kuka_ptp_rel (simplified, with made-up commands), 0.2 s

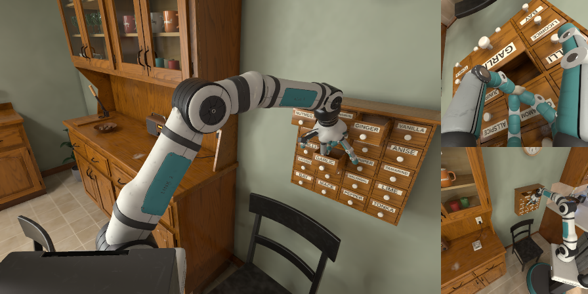R joints 61 27 74 12 47 -22, 455 -624 342, 40 -40 -82, 59 -58 57, 7, tips 0 -13 132, 93 -30 143, 8 11 131, -6 7 132, -93 -30 143. Torso joints 727. Camera -329 -195 709, 91 -3 -42, -3 -100 0

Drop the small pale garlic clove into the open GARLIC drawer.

PTP_REL {A1 -0.18, A2 0.70, A3 -1.04, A4 -0.21, A5 0.28, A6 0.34}
GRIP(6.0)
SET_thumb({thumb_x 0.0, thumb_y -1.9, thumb_z 1.2})
SET_middle({middle_x 2.0, middle_y 3.3, middle_z 2.8})
SET_ring({ring_x -0.8, ring_y 1.9, ring_z 0.5})
